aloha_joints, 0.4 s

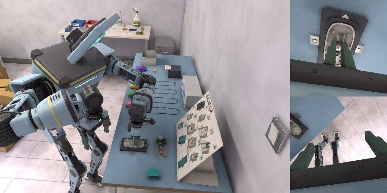R joints 135 51 -88 109 -75 101 -120, 464 -249 1052, 0 0 -100, 0 -100 0, 110. L joints 104 10 -81 85 76 -95 102, 503 -7 854, -1 0 -100, 47 -88 0, 12. Torso joints 392. Base. Camera 970 -716 1699, -43 72 -54, 85 53 3
[1.807, 0.170, -1.421, 1.484, 1.321, -1.652, 1.775, 0.11, 2.358, 0.897, -1.529, 1.907, -1.300, 1.765, -2.101, 1.00, 0.392, 0.000, 0.000, 0.000]

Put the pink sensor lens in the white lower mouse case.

[1.804, 0.170, -1.423, 1.484, 1.317, -1.649, 1.775, 0.24, 2.358, 0.897, -1.529, 1.907, -1.300, 1.765, -2.101, 1.00, 0.392, 0.000, 0.000, 0.000]
